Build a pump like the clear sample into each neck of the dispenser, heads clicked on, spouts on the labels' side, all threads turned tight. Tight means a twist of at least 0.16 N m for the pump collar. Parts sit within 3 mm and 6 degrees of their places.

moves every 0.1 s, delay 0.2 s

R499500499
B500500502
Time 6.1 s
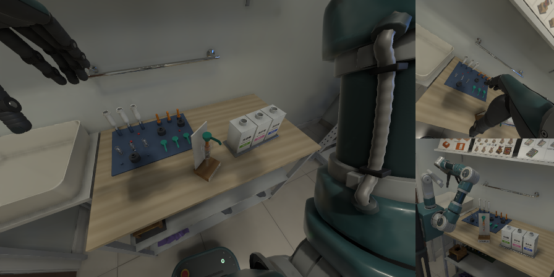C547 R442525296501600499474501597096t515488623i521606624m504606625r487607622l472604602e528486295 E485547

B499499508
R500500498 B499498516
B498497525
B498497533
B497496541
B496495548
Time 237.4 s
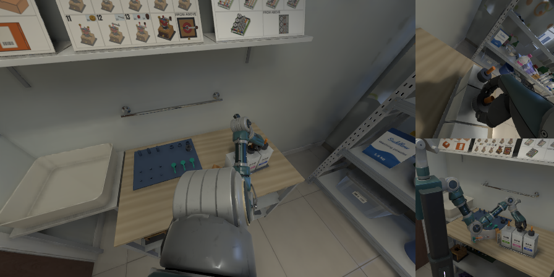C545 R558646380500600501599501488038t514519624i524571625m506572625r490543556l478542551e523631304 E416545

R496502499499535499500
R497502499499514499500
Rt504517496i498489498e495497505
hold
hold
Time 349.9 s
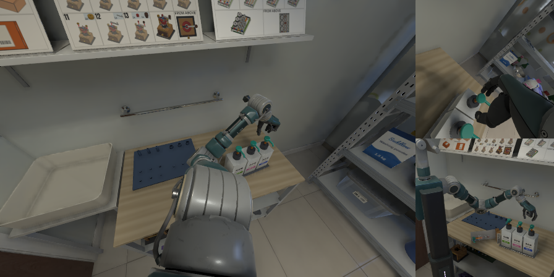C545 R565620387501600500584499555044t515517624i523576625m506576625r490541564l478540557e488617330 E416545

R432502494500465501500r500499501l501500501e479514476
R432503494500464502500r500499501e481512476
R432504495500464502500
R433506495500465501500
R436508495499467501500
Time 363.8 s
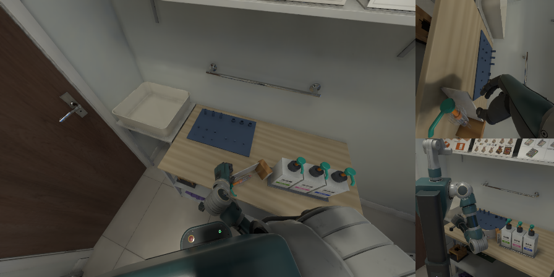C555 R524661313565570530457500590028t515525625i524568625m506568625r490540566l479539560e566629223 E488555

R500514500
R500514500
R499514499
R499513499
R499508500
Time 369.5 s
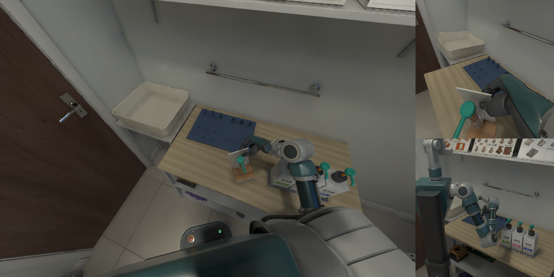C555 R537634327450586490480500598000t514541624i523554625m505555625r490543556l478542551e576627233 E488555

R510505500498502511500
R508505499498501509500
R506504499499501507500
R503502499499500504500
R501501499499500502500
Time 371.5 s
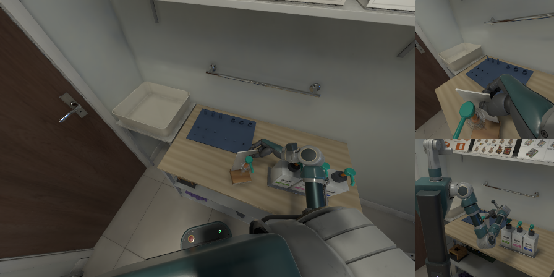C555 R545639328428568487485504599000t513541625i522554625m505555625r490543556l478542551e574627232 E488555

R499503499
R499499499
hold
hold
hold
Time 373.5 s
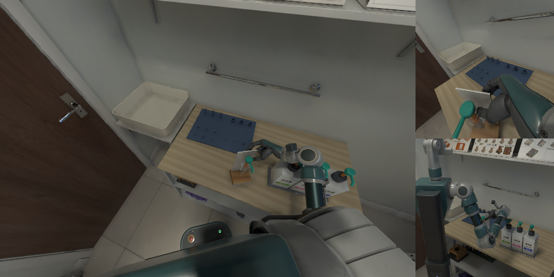C555 R545640328428568486485504599025t515527624i523567626m506567625r490541563l478540557e574628232 E488555

Rr500500502l500500501
R501498500l500500501
R508491501r500500501
R517483503
R522478504
R522475504l501499501
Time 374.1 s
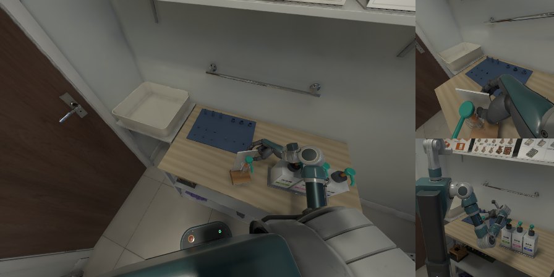C555 R549637329428568487485504599025t515527624i524566626m506567626r490540566l478540559e577626233 E488555

R519471504
R515468504
R509463504
R505459505
R502463504
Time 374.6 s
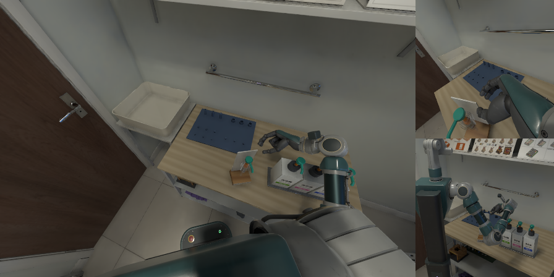C555 R558621331428568487485504599025t515527624i524566626m506567626r490540566l479539559e585622240 E488555

R501471503
R499483500
hold
R499499499
hold
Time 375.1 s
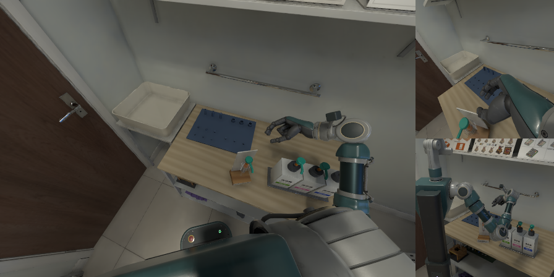C555 R559609332428568486485504599025t515527624i524566626m506567626r490540566l479539559e590618245 E488555

hold
R499500499
hold
hold
hold
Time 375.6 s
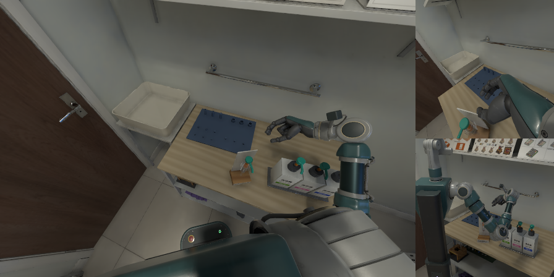C555 R559609332428568486485504599025t515527624i524566626m506567626r490540566l479539559e590618245 E488555

hold
hold
hold
hold
hold
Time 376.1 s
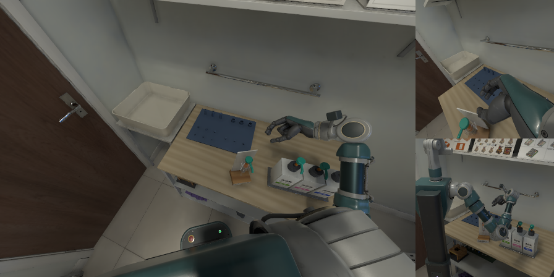C555 R559609332428568486485504599025t515527624i524566626m506567626r490540566l479539559e590618245 E488555

done
